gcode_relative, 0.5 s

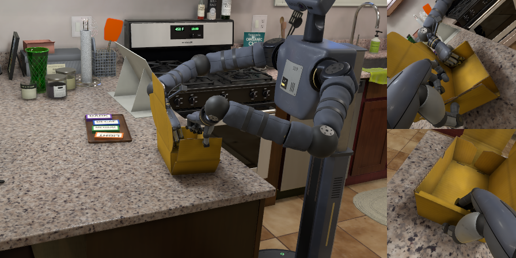R 508 -98 24, -34 -3 -94, 5 100 -5, 5, tips 18 37 123, 21 56 124, 4 57 124, -12 57 121, -29 56 110. L 523 173 144, 0 -27 -96, 1 96 -27, 28, tips 16 -17 107, 16 -77 107, 6 -43 74, -10 -40 66, -21 -39 59. Base. Camera 1047 1561 735, -31 -88 -35, -95 32 6

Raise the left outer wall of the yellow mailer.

T1 G91 G1 X0.0 Y0.0 Z0.0 A0.0 B0.0 C0.0 S0.0
T2 G91 G1 X1.4 Y114.4 Z-9.3 A-9.3 B-1.2 C0.2 S27.7
T2 M100 (middle) 1.0 -1.1 0.0
